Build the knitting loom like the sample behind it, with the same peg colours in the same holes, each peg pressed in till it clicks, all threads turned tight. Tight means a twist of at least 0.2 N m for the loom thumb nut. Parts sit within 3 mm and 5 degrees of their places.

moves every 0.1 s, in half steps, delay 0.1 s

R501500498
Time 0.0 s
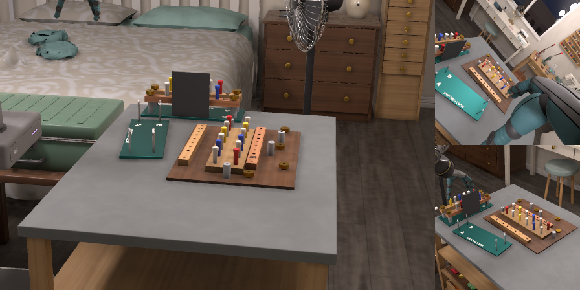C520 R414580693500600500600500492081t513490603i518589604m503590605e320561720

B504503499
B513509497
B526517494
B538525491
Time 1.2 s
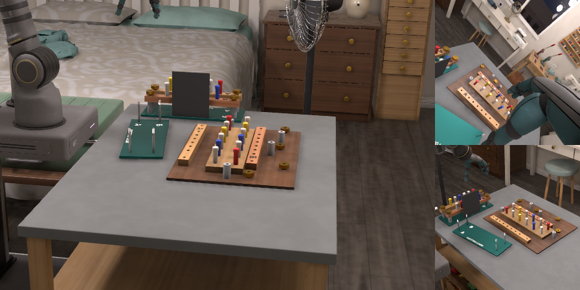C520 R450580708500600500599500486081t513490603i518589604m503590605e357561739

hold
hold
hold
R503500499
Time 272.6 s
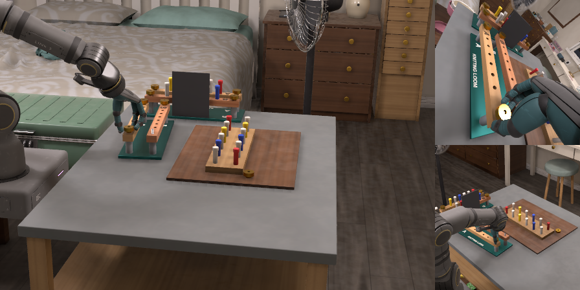C520 R446647680499600500565501576029t512518605i518560605m504559605e356572655

R504496495500354496500e653500651
R505494498500354496500
R503496499501352498500
R500502500502362501500
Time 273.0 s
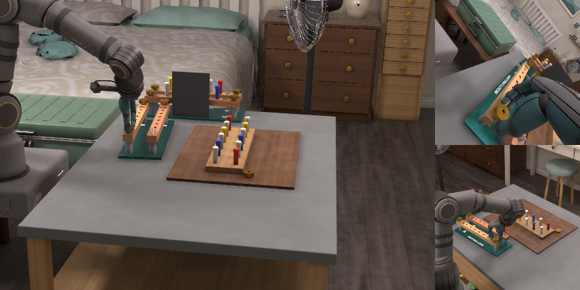C520 R446646680502600498488502599029t512518605i518560605m504559605e379571673

R499504497503376504500
R499502497503410504500
R499500497501446503500
hold
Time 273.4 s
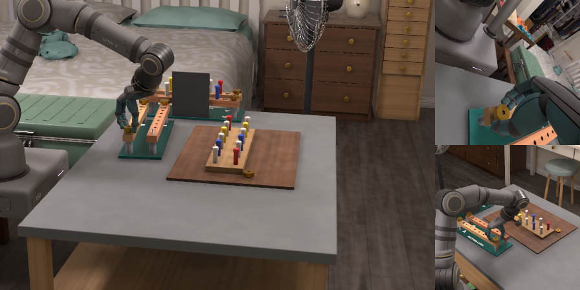C520 R446646680501600500430500571029t512518605i518560605m504559605e394577683

hold
hold
R501500498500504500500t500502499
R501500498500516500500t500507499i500495500m500495500
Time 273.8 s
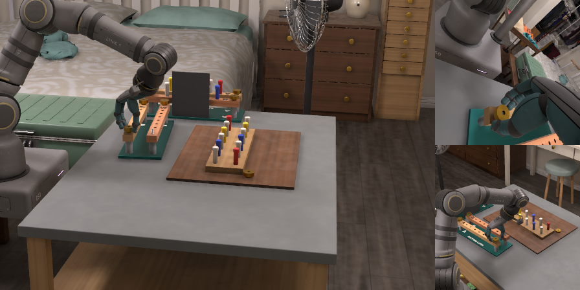C520 R446646680500600500426500567029t512518605i518560605m504559605e395578684

R501500498500532500500t500506500
R501498498500558500500
R499500497500578500500t501501500i499499500m500500499
R499498497500592500500t502507498i499495499m500499499
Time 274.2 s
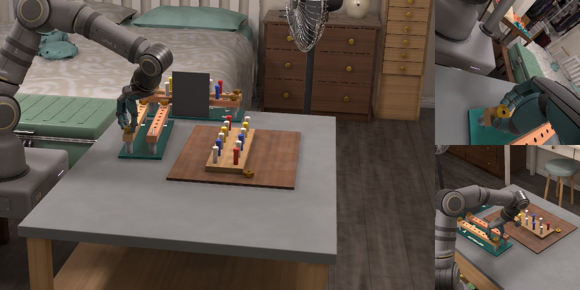C520 R446646680501600500441500581021t512523605i518556605m504556605e394577683

R498500499502596501500t502513496i499492498m500497499
R500498500502598501500t502515495i500490497m500495499
R502498501502600501500t501510497i500493498
R502498501502600501500
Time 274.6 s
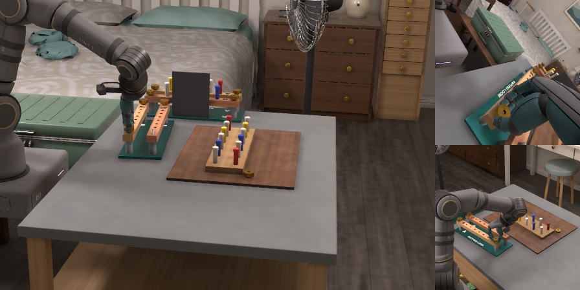C520 R446646679500600500491500600018t513525604i518555605m503556605e384572676

R502500501500600500500
R503500499500598500500
R503498499501598498500
R503498499501600498500
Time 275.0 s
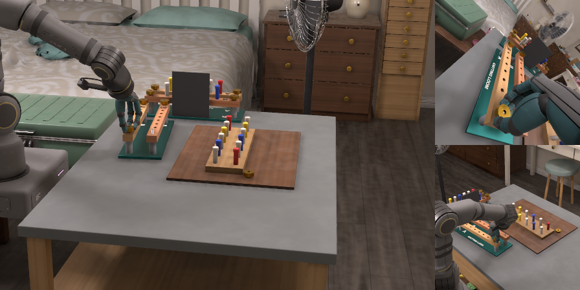C520 R446647680500600500546500589018t513524604i518555605m503555605e367570660

R503498499501600498500
R504498497501600498500
R504498497501600498500t501512497i499492498
R504498497500600500500t501511497i499493498
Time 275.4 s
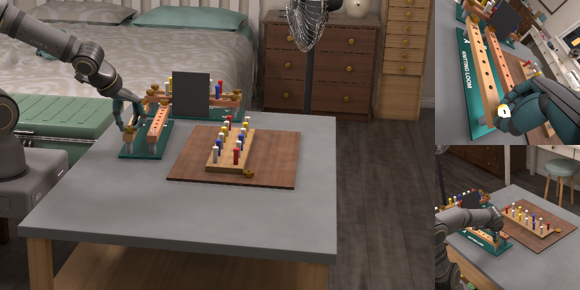C520 R446646680500600500586500551018t513524604i518555605m503555605e353571657

R504498497502600501500t501512497i499491498m500495499
R504500497502600501500t500514496i499490497m500494498
R502500496502600501500
R503500495500602500500t500515495
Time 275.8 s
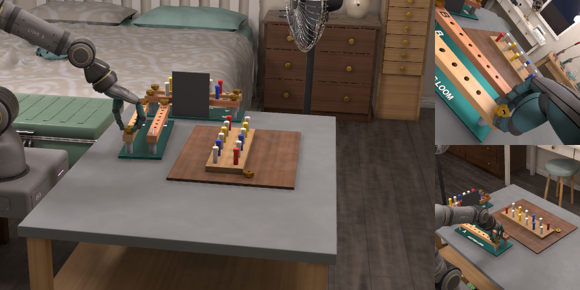C520 R446646680500600500600500497018t513524604i518555605m503555605e347572669

R503500495500602500500
R503500495500602500500
R501500494500602500500
R501498494502602501500
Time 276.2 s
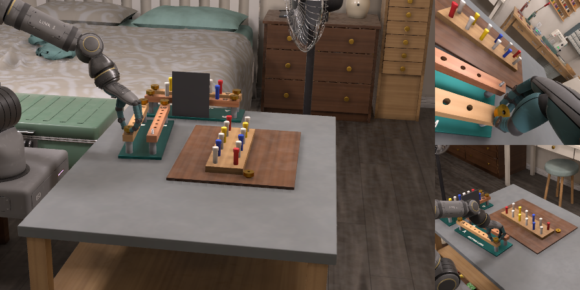C520 R446646680501600500583499444018t513524604i518554605m503555605e349573683

R501498494502600501500
R500498496502596501500
R498500495499590502500
R498496495500588500500e577500502
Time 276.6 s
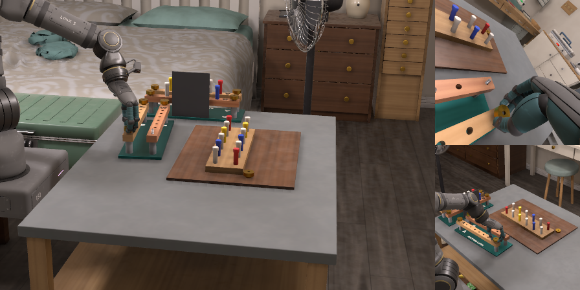C520 R447647680501600500542500409018t513524604i518554605m503554605e359572687

R498494495502586501500
R498496495502586501500
R497498496502590501500
R497498496502592501500
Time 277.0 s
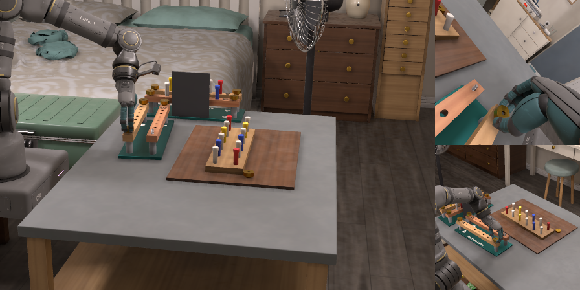C520 R447646680501600499495500400018t513523604i518553605m503554605e371573692

R497498496504588502500
R498498499504574502500t500517495i499493498m501497499
R498498499504548502500
hold
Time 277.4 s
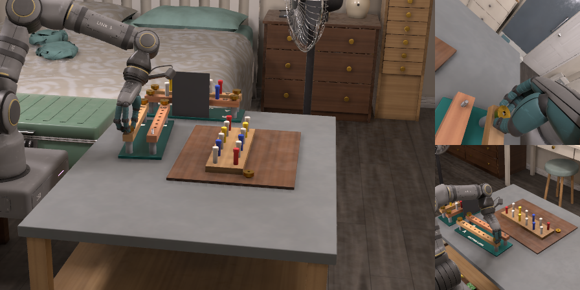C520 R447647679501600499450500413018t511523604i518553605m504554605e380581704

hold
hold
R501500498500500500500
hold
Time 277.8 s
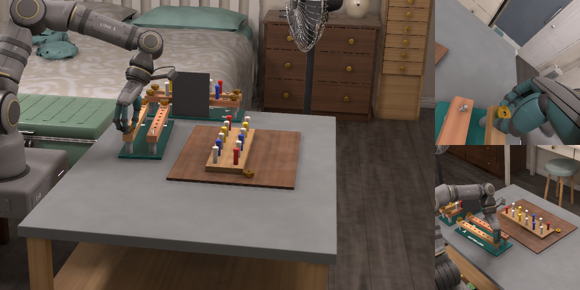C520 R447647679501600500445500417018t511523604i518553605m504554605e382582705

Rt503517495
hold
R498498499
R498498499504492502500t502509498i500497499m500498499
R496496500504478502500t499500500i501500500m500499500
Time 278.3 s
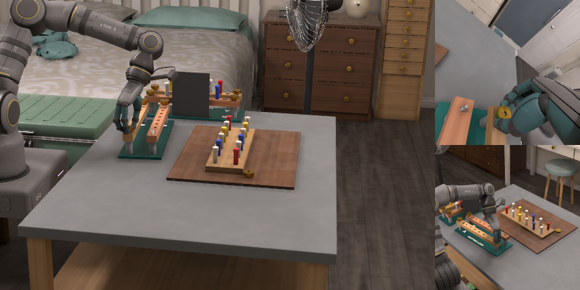C520 R447647679501600499445500417018t510523604i518552605m504554605e382583705

R496496500504448502500t500499500i500501500m500501500
R496494500502410501500t500499500i500502500m500502500e432450438
R497494501502386501500t499499500i499503500m500503500
R499498502502380501500t499499499i500503500m500504500e420446396
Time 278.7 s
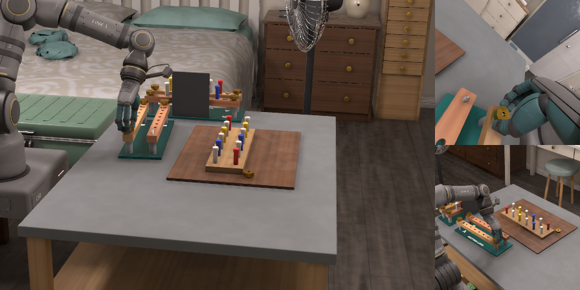C520 R447646679501600499474500404023t512519605i518554605m504556605e377579702

R499504502501386503500t499500499e418472435
R501506503499382502500m500501500e404494473
R500502500500374500500
R500498500500362500500
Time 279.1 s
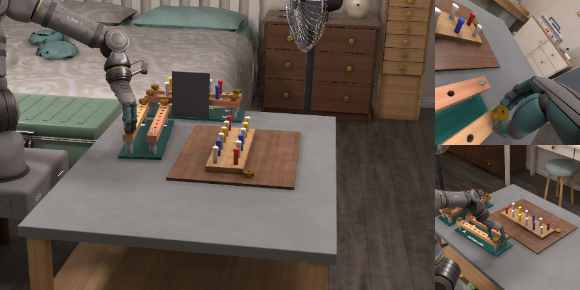C520 R447647679500600500540500408026t510519604i518557605m504559605e363573690

R500496500501358498500t501500500i500502500
R500496500501358498500m500501500
R500498500501364498500i500502500
R501498498499370497500
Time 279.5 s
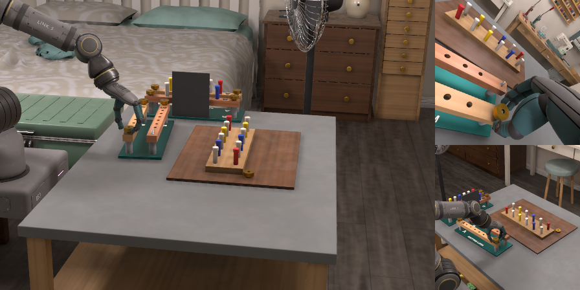C520 R446646680499600501593501464027t511519604i518558605m504559605e348573682

R502500496499372497500t501500500
R502502496499372497500
R502502496498366499500t501500501
R502502496498360499500
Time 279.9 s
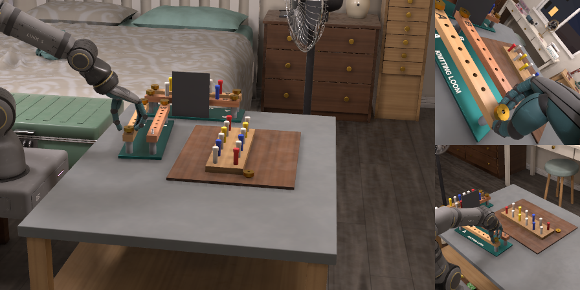C520 R446646680500600501594500535028t512519604i518559605m504559605e349572663

R502502496500356500500
R502502496501354498500
R504498497502354496500
R504494497503354495500e651514655
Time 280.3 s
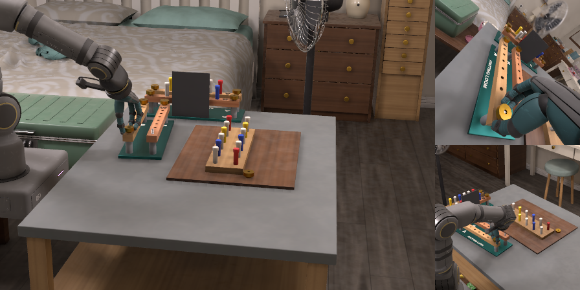C520 R446647680498600499539501592028t512519605i518559605m504559605e364570658

R504494500502354496500
R503498499503356499500
R501502498501368503500
R499502497501390503500
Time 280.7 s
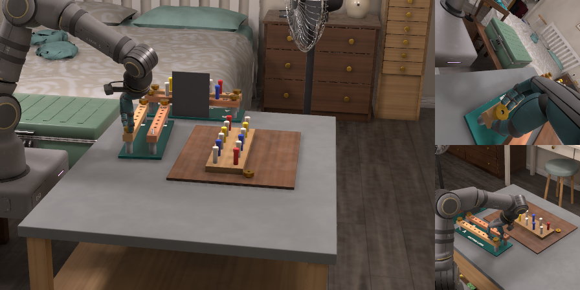C520 R446646680502600499459501591028t512519605i518559605m504559605e387574680

R499502497501428503500
hold
hold
hold
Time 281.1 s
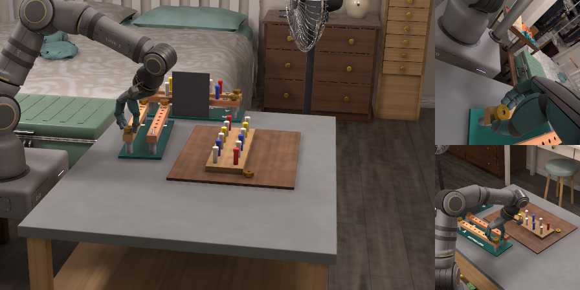C520 R446647679500600500427500568028t512519605i518559605m504559605e395578684

hold
R501498498500514500500t501504500i500498501m500498501
R498498499500532500500t501506500i500496501m500496501
R498498499501558498500i500495500
R498500499500578500500t500502499i500497499m500499499
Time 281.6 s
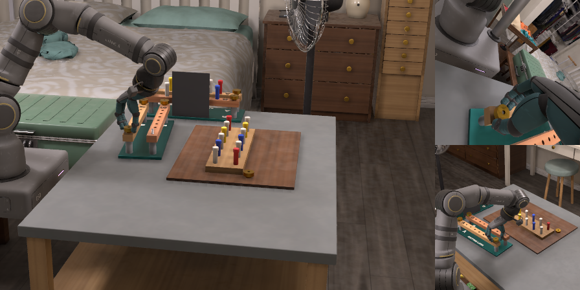C520 R446646679500600500431500572024t513522605i518558606m504558606e395578683

R501500498500592500500t501507498i499495498m500498499
R501500498502598501500t502514496i499492497m500497498
R500498500502600501500t503517495i499490497m500496498
R500498500502600501500t502511497i500494498m500498499
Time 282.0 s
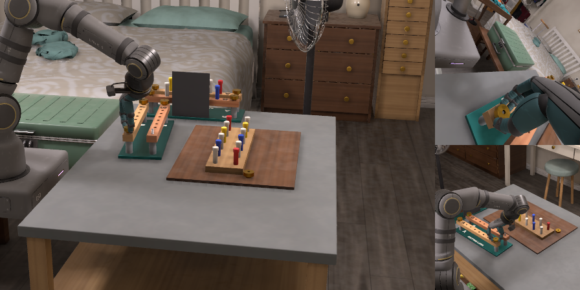C520 R446647679500600500471501596020t512523604i518555605m504556605e387573678

R500498500502598501500
R500498500500598500500
R500498500500598500500m500497499
R502498501501598498500
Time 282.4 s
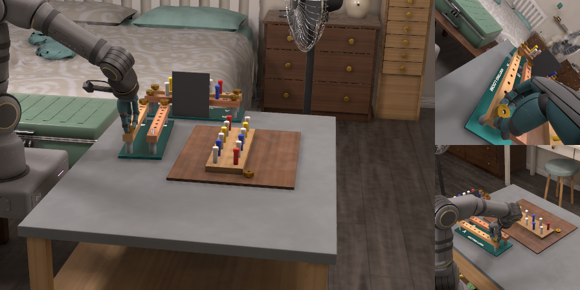C520 R446647679500600500527500596019t512524604i518556605m504556605e371570664

R503498499501600498500t503511497i499492498
R503498499501600498500t503510497i499493498
R503498499501600498500
R503498499501600498500i499492498
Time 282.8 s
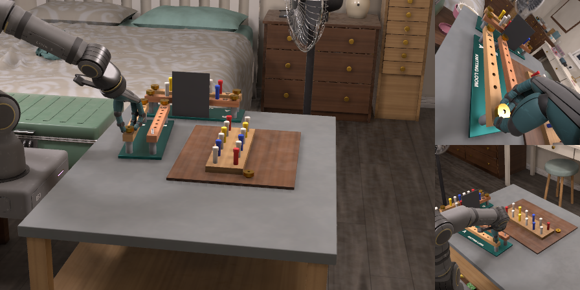C520 R446647680500600500574500567019t512524604i518556605m504556605e356571655

R503498499503600499500
R503498499502600501500
R503498499502600501500
R503498499500600500500
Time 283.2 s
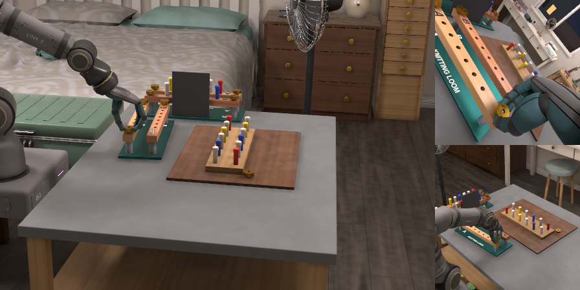C520 R446646680500600500598500518019t513524604i518556605m504555604e348572665

R503500499501600498500
R502500496501600498500t501512497i499491498
R502498496501600498500t501513496
R502498496502600501500t501514496i499490497m500497499
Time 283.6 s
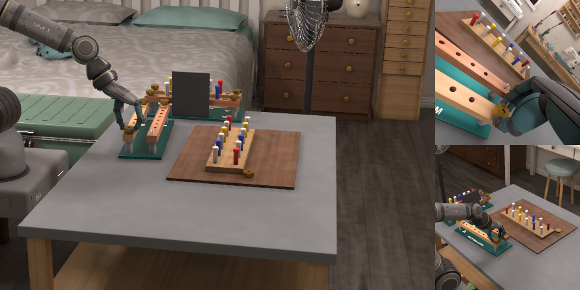C520 R446646680500600500593500463019t513524604i518556605m504555604e347573681

R502498496502600501500t501515495
R502500496502600501500
R502498496500600500500
R502498496500600500500e591492496
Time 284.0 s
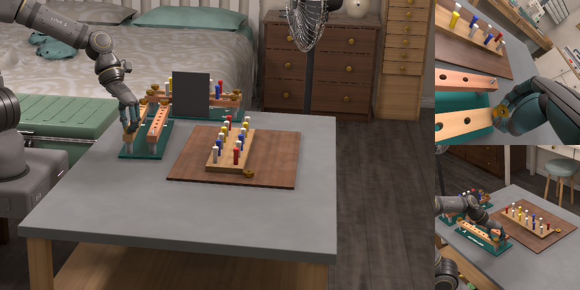C520 R446647680500600500559500419018t513523604i517555605m504554604e356573688

R500496496501598498500
R500496496503596499500
R500498496502594501500
R499498497502596501500
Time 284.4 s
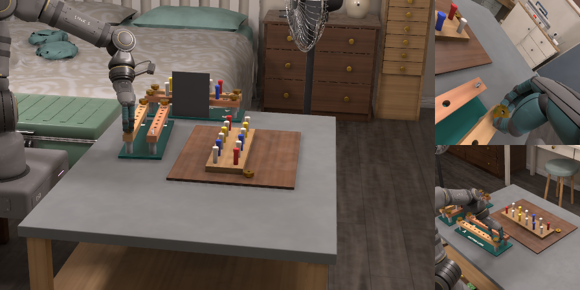C520 R447646680501600500507500400019t513523604i517554605m504554604e369573690

R499500497502590501500
R499500497504580502500t502517495i500493498m500499500
R499498497504558502500
R499498497
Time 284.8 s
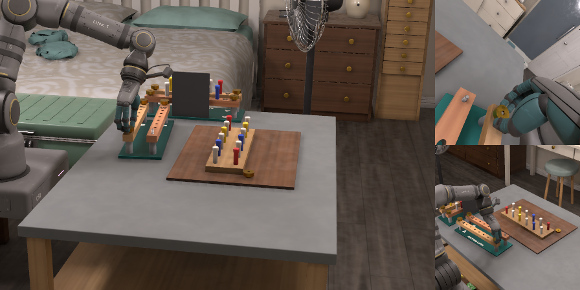C520 R447647680501600499458500409019t512523604i517554605m504554604e379580703

hold
hold
hold
R501500498500500500500
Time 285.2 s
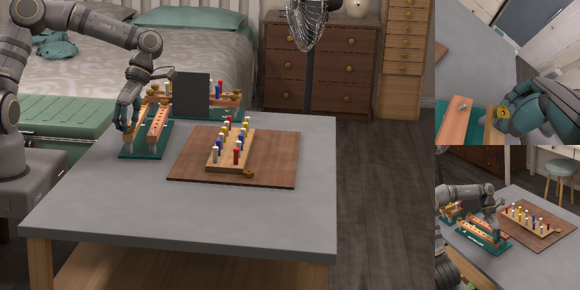C520 R447647680500600500445500416019t511523604i518554605m504554604e382582705

hold
hold
R499498497
R499498497503496499500t503512497i500495499
R499498497503484499500t501504500i500499500m500499500
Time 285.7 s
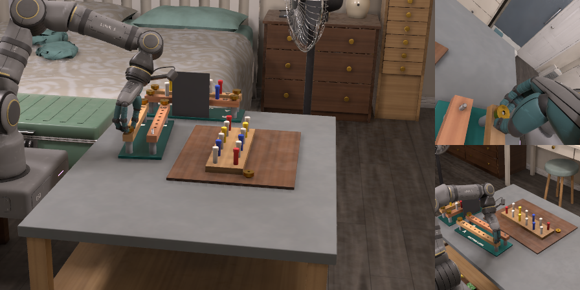C520 R447647680500600499445499417019t511523604i518554605m504554604e382583705

R499498497502462501500t500499500i500501500m500501500
R499496497502424501500t500499500i500501500m500502500e442460454
R498496499500392500500t500499499i500502500m500503500
R500498500500380500500t500499499i500503500m500503500
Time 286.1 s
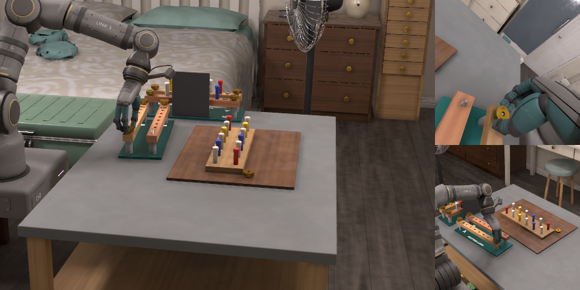C520 R447646679500600500461500408022t511520605i518555605m504555604e378580703

R499504502500384500500e418462422
R500506500499386502500t499500500e411486463
R500504500499378502500
R499498502500366500500
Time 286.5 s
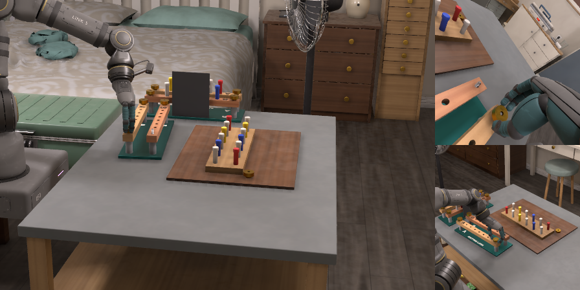C520 R446647679500600500526500403026t512519604i518558605m504557604e364573690

R499496502501358498500t501500500i500501500m500501500
R500496500501358498500
R502496501501362498500i500501500
R503498499499368497500
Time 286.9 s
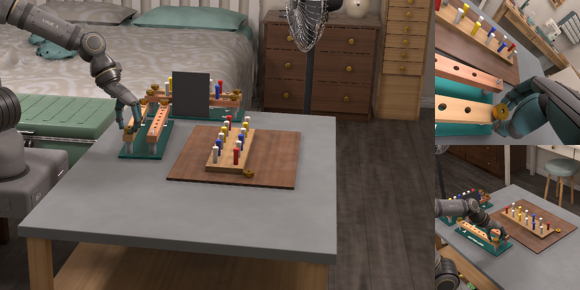C520 R446647680500600501586501449027t512519604i518558605m504558604e349573684

R502500496499372497500
R502502496499374497500m500501500
R502502496498370499500
R502502496498362499500m500501501
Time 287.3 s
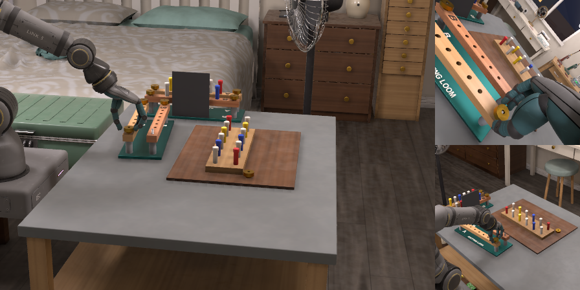C520 R446646680500600501598500520027t512519604i518559605m504559604e348572664

R502502496500356500500
R502502496501354498500
R502498496501354498500
R504494497502354496500e650506652
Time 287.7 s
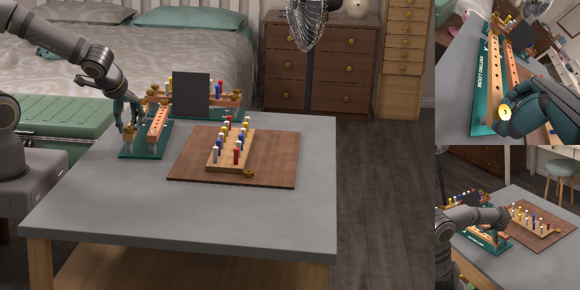C520 R446647680499600500555501584028t512519604i518559605m503560605e362571656

R505494498502354496500
R503498499504354497500
R501502498502364501500
R499502497501378503500
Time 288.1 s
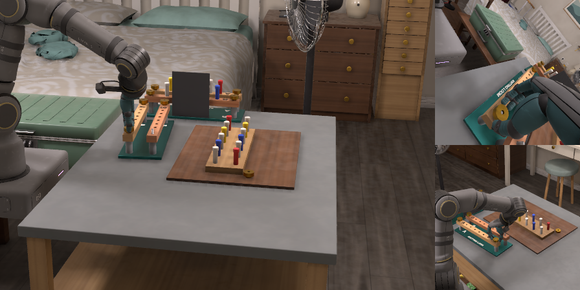C520 R446646680501600499476501597028t512519604i518559605m503560605e385573678

R499502497501412503500
hold
R499500497502480501500
hold
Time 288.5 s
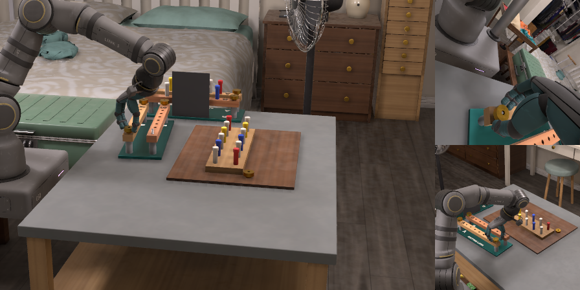C520 R446646679501600500427500569028t512519604i518559605m503560605e395578684

hold
hold
R501500498498516499500t501503501i500497501m500496500
R501500498498534499500t501504501i500496501m500495500
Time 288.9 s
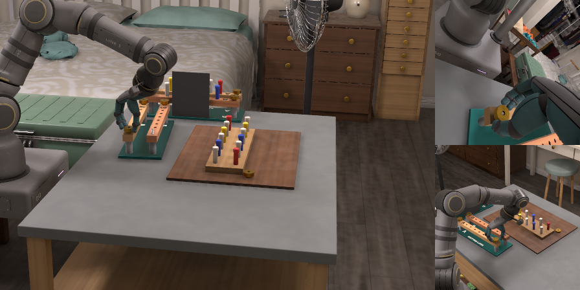C520 R446646679500600501426500567028t512519604i518559605m503560605e395578684

R500498500500558500500i500495500m500495500
R500498500500578500500t500503500i500497500m500498500
R500498500500592500500t500505499i500495499m500498499e445472471
R501500498500598500500t501511496i499492497m500496498
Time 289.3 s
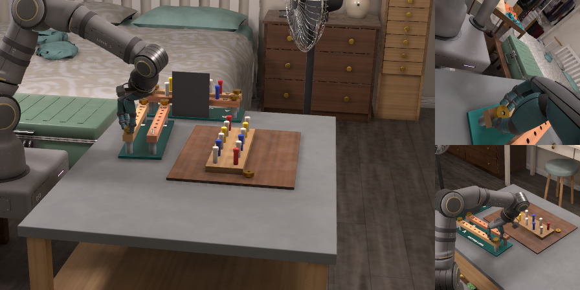C520 R446646680501600499452501587021t513522605i518556606m504556606e392576681

R501500498503598499500t502516495i499488496m500494498
R501498498503598499500i499489496m500494498
R501498498503600499500i499488497m500493498
R501498498502600501500
